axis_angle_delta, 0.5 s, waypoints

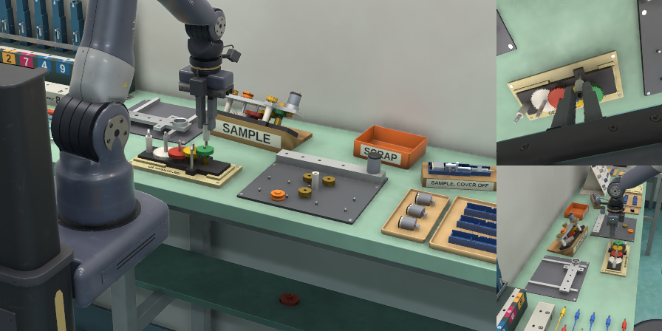R 420 -37 98, 0 0 -100, -1 -100 0, 13. Base. Camera -1055 -851 782, 82 39 -42, 44 -90 1

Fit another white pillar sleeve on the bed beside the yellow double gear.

position: 0.0 0.0 -1.4; gripper: 0.0
base: 0.0 0.0 0.0
